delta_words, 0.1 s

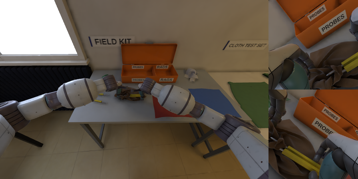R 61 622 543, 0 100 0, -4 0 100, 12, tips 24 34 134, 26 79 136, 8 55 81. L -126 607 552, 0 100 0, 1 0 -100, 54, tips 21 -20 153, 30 -95 154, 6 -94 154. Base. Head 0 45. Camera 1447, 0 71 71, 100 0 0

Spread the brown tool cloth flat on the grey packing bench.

R right 0 close 12t500504499i501496498m500500500 L down 3 tipaway 0 close 4t500496500i500500500m500501500
